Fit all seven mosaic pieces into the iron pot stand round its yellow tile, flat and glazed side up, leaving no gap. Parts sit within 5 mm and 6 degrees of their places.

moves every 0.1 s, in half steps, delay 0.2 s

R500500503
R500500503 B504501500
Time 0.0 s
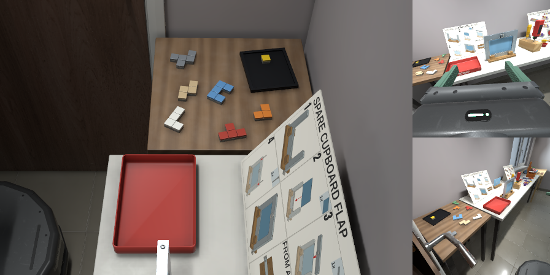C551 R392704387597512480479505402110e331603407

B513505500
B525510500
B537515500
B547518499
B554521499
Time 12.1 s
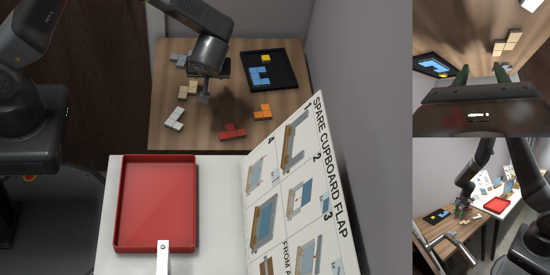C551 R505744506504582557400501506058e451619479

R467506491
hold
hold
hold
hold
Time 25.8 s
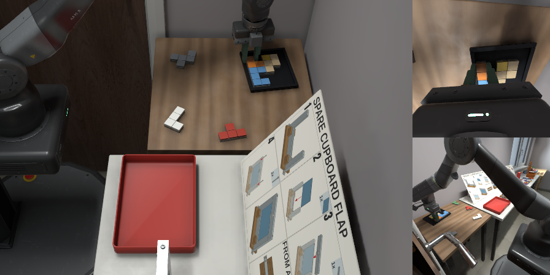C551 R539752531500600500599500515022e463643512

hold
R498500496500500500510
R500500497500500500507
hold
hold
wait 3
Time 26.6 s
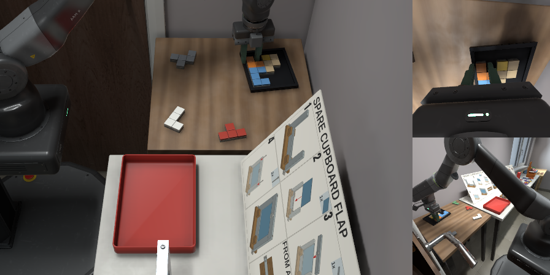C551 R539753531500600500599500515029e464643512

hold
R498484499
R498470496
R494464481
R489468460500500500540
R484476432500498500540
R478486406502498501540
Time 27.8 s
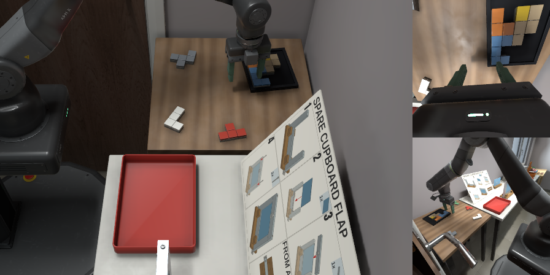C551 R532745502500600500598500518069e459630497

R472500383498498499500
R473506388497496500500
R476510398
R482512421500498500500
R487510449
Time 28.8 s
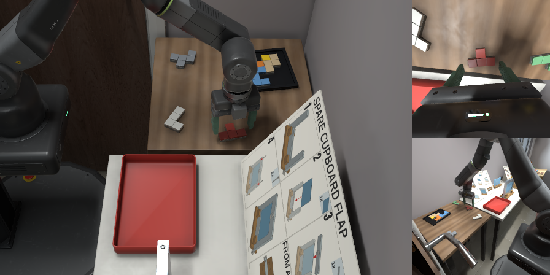C551 R523748462500600500598500522081e457624475

hold
R499498502
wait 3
R500510500
R500522500
R500526500
R497522500
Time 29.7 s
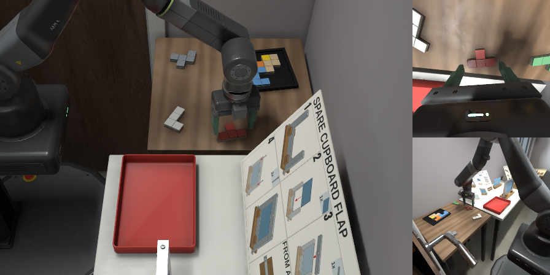C551 R523749462500600500598500522081e458625475

R497516500
R497510500
R498504499
hold
R500500500500500500460
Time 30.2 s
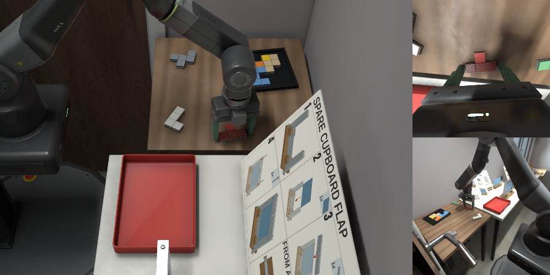C551 R523754462500600500598500522081e461628475

R499500502500500500460
R497498500500500500460
R497498500500500500460
R498498499500500500490
R498498499500500500490
R498498499500500500490
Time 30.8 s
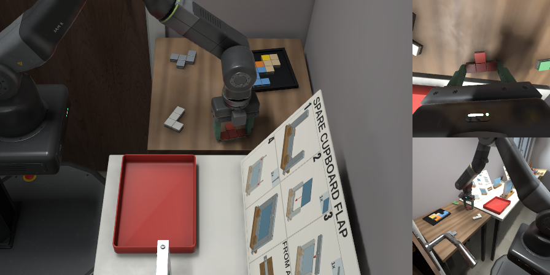C551 R523754462500600500598500522070e461628475

hold
R499498502
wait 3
R498484499
R499468502500498500500
R501458508500490500500
R503458519500478500500
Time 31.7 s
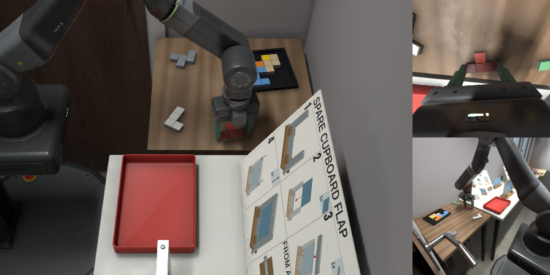C551 R523752462500600500598500522070e459626475

R508464535500458500500
R512472550500442500500
R515484562500430500500
R517494566500424500500
R516498568500420500500
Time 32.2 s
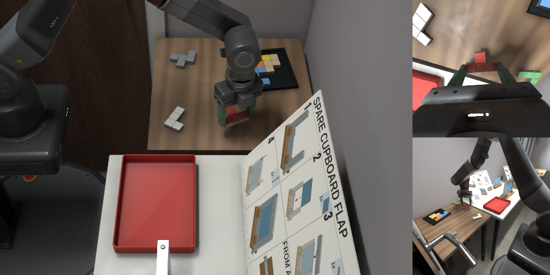C551 R525744469500600500587500549070e456624479

R518498569500420500500
R517498570500420500500
R517500570503420500500
R516498568503418500500
R516498568500418500500
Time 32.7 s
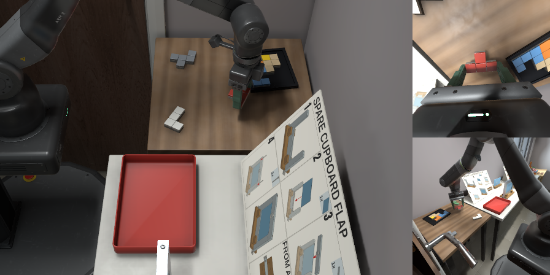C551 R530743487500600499533501595070e458627488

R518498569500420500500
R517498570500420500500
R518498569501418498500
R516498568501418498500
R516498568500420500500
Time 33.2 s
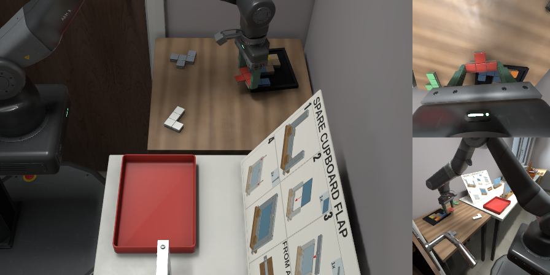C551 R536743508500600500452500588070e460632499

R518498569500420500500
R518498569500420500500
R516500568500420500500
R515506562501426498500
R514512554503434500500
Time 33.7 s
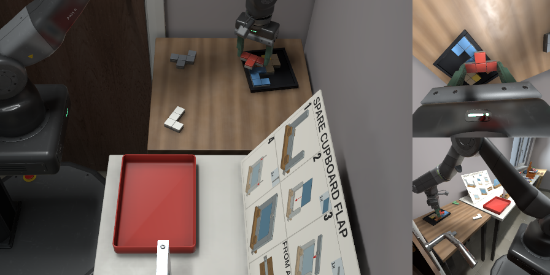C551 R541743527500600499405500532070e462640509

R510514539502452501500
R506512523500470500500
R500506510501484498500
hold
hold
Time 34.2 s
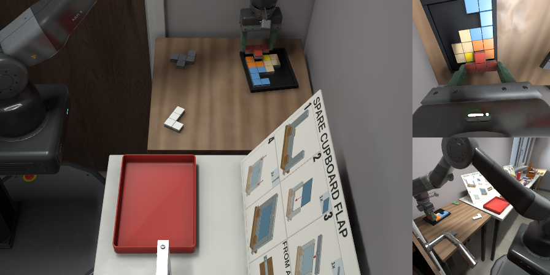C551 R544747537499600499401499488070e464646514

hold
hold
R498498499
hold
R500498497
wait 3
R497502498
R497506498
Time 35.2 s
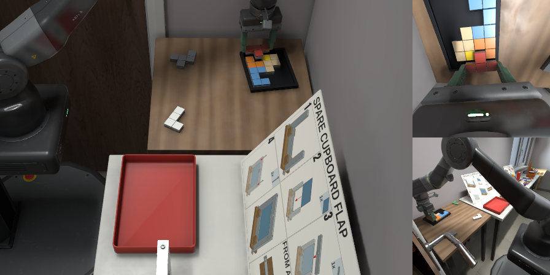C551 R544747538500600500401500485070e464646514

R498510499
R498512499
R498512499
R497512498
R498512499
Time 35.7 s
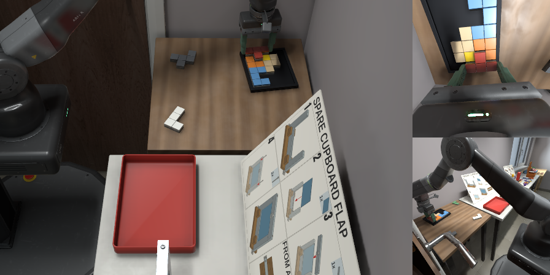C551 R544749538500600500401500485070e465647514

R498508499
R498504499
hold
hold
R498500499500500500510
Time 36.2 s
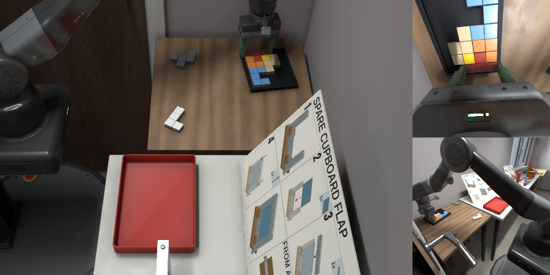C551 R544752538500600500401500485070e466648515

R498500499500500500507
hold
hold
hold
hold
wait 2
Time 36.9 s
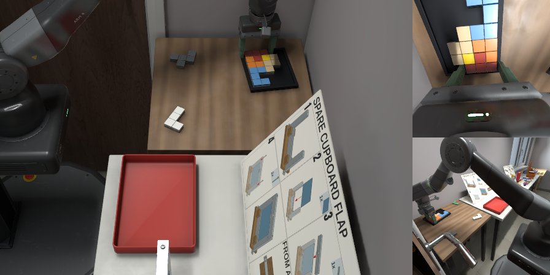C551 R544753538500600500401500485077e466649515

R497484498
R496470495
R488462486500494500500
R473468472500488500505
R454476451500480500500
R435486432500472500500
R421492418500466500500
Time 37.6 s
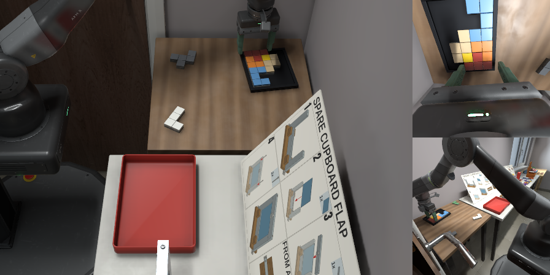C551 R541746535500600500402500481077e463643513

R414496410500462500500
R412498406500462500500
R412498406499462502500
R411498408499460502500
R411498408500460500500
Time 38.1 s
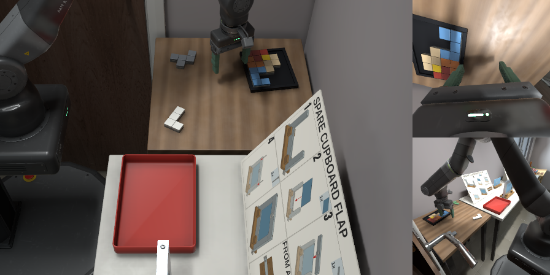C551 R521745514500600500412501452082e452625501

R411498408500462500500
R412500409499462502500
R418506415499464502500
R426510424500468500500
R444512444498476499500
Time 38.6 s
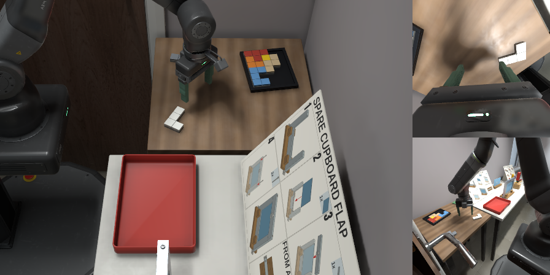C551 R498745490500600500435500424082e440613489

R465510463497484500500
R483506483
hold
R498500499500500500500
hold
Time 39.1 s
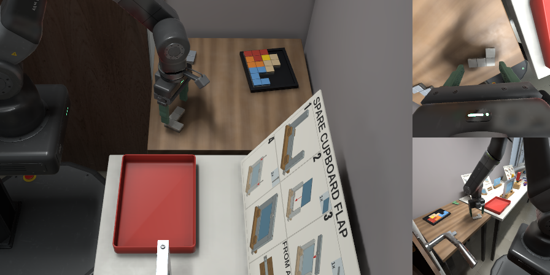C551 R485747477500600500451500413082e437610483

hold
R497510500
R497522500
R497524500
R498522499
R498516499
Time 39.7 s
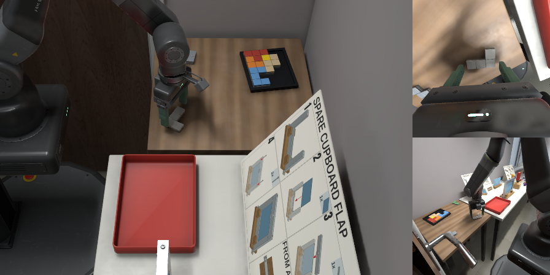C551 R485751477500600500451500413082e439611483

R500512500
hold
hold
hold
R498498499500500500460
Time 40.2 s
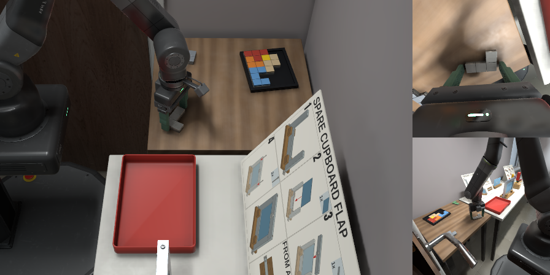C551 R485754477500600500451500413082e442613484

R498498499500500500460
R498500499500500500460
R497500500500500500460
R497500500500500500490
R497500500500500500490
R498500499500500500490
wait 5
R498484499
R500470500
R510460510500510500500
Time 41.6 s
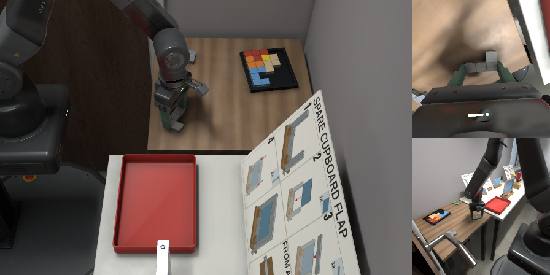C551 R485754477500600500451500413071e442613484

R523458519500524500500
R544464535500542500500
R563470549500560500500
R580484561500574500500
R588494566501580498500
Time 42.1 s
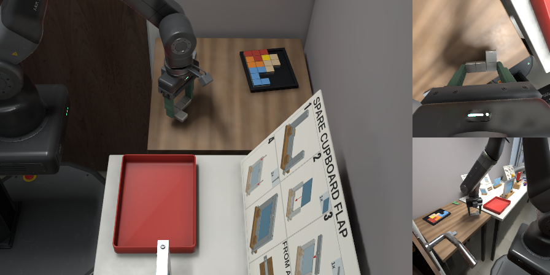C551 R490745481500600500437500422071e437610485

R591498569501584498500
R589498568500586500500
R589498568500586500500
R589498568501584498500
R591498569501584498500
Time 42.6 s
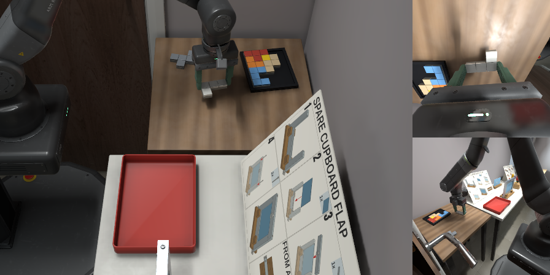C551 R514743498499600500401499485071e448619493

R589500568501586498500
R589500568501586498500
R588498566501584498500
R586498565500582500500
R581500562500578500500
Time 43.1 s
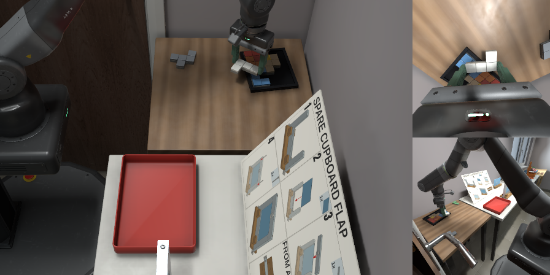C551 R540743518500600500424500566071e464639505

R573506553501568498500
R561510542501556498500
R543514530501540498500
R525512520501526498500
R510506510501514498500
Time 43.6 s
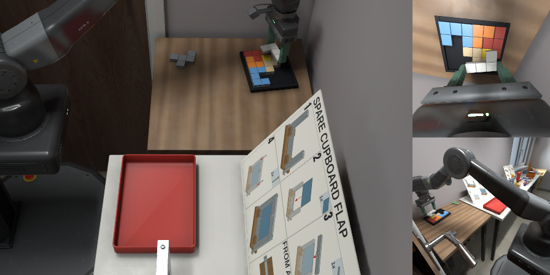C551 R560745533499600500477500597071e474661512

hold
hold
R500496497
hold
hold
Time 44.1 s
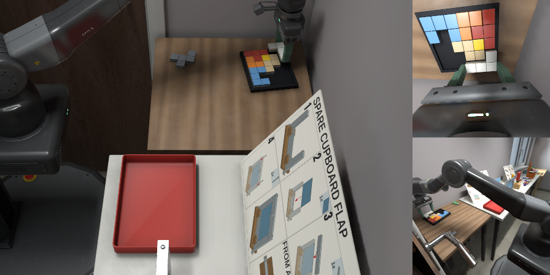C551 R562747535500600500486500599071e475664513

R498502499
R498506499
R498510499
R498512499
R497514498
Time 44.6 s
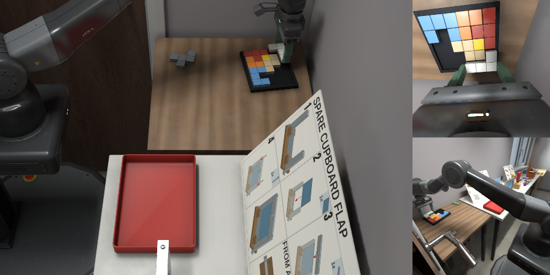C551 R563748535500600500485500599071e475665513

R497514498
R498510499
R498506499
R498502499
R498500499
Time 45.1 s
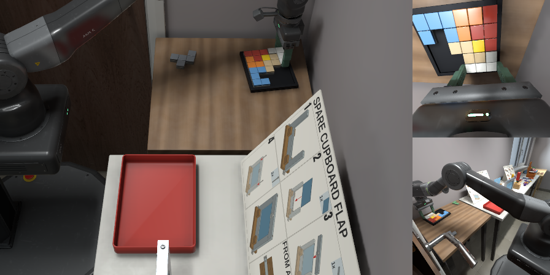C551 R563752535500600500485500599071e476667513

hold
hold
R498500499500498500510
R498500499500498500507
R498500499500500500500
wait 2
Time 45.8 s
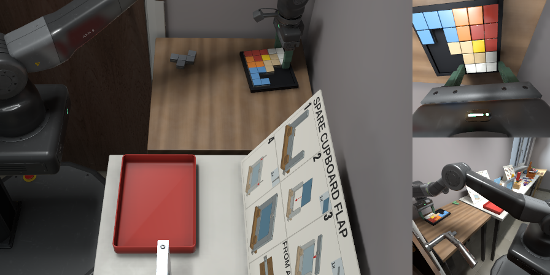C551 R563752535500600500484500599079e476667513

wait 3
R497484498
R496470495
R499462477
R500468451500498500460
R501478415500494500460
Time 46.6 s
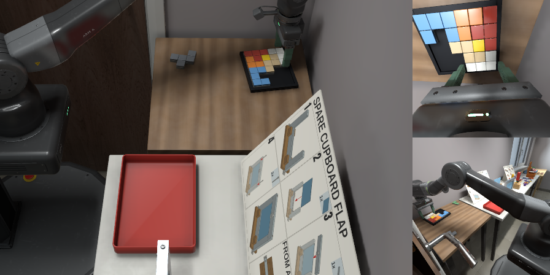C551 R562748534500600500485500599078e475664512

R502488389500492500460
R503494373500492500464
R503496370500492500500
R502496367500492500500
R501498369500492500500
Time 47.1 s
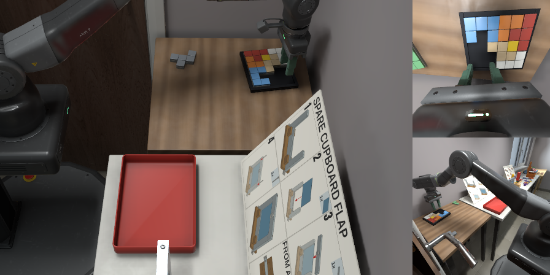C551 R563745512500600500480500598038e476656501

R502506372500492500500
R503512380498492499500
R502512406498494499500
R500510437
R497506469500498500500
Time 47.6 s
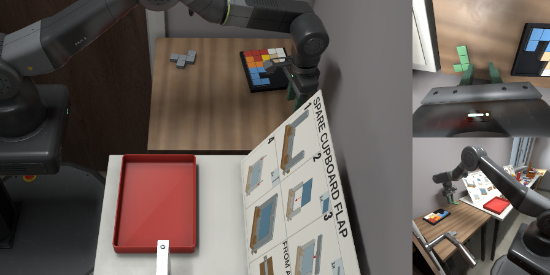C551 R564746478500600500472500596034e478653483

R498502489
hold
hold
hold
hold
hold
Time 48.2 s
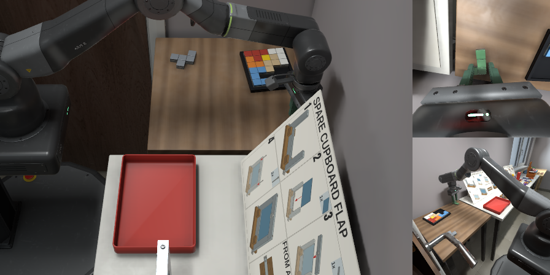C551 R565748469500600500471500596034e479654479

R499498502
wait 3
R499508502
R500520500
R500524500
R500520500
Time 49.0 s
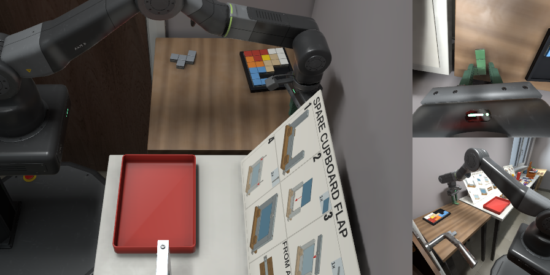C551 R565749470500600500471500596034e479654479

R497516500
R497512500
hold
R500500500
R498498499500500500466
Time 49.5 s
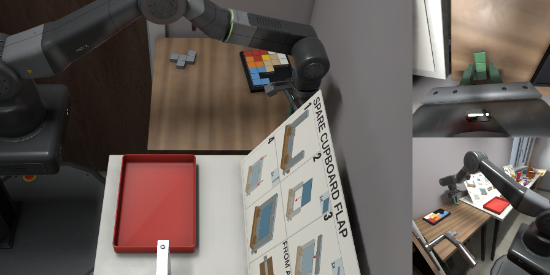C551 R565754470500600500471500596034e481657479

hold
hold
hold
hold
hold
hold
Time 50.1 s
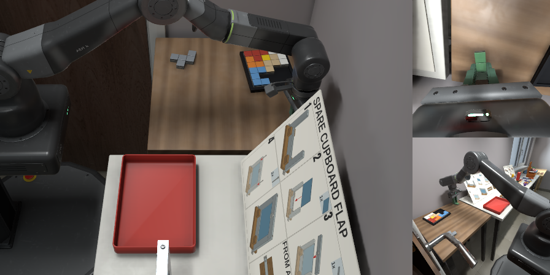C551 R565754470500600500471500596023e481657479

hold
R499484502
R498470503500502500500
R499458512500512500500
R499458526500526500500
R499462546500548500500
R498470562500566500500
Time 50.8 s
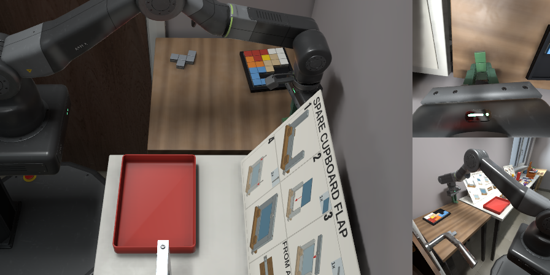C551 R565748471500600500477500597023e480655479

R497484574500576500500
R498492579500582500500
R499498582500584500500
R498498579500584500500
R498498579501584498500
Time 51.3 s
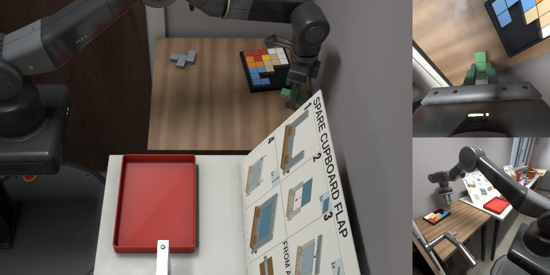C551 R565743490500600500540500591023e478653488

R498500579501584498500
R498506577500582500500
R498512569500574500500
R498514552501556498500
R499512533501538498500
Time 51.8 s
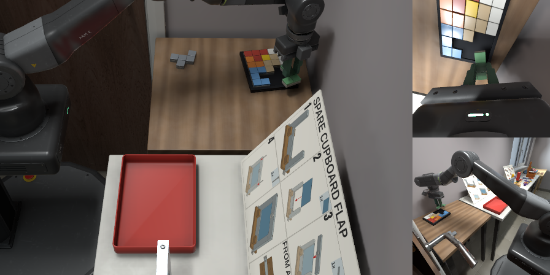C551 R565744511500600499592500538023e477657499

R498506513500520500500
R498502503
hold
hold
hold
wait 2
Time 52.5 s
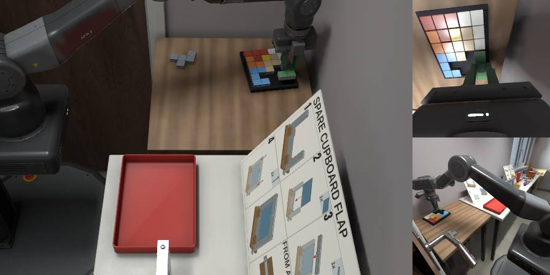C551 R565747517500600499599500515023e477661504

R498496496
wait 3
R498502499
R497508498500502500500
R497512498
R498512499
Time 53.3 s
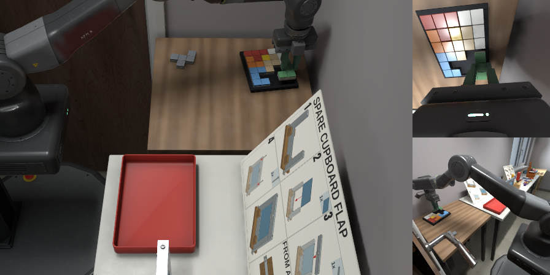C551 R565747517500600499599500515023e477661504

R498512499
R498512499
R498510499
R500508500
R500504500
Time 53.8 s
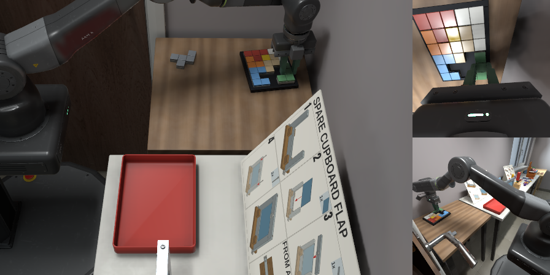C551 R565751517500600499599500514023e478662504

hold
R500500497
hold
hold
hold
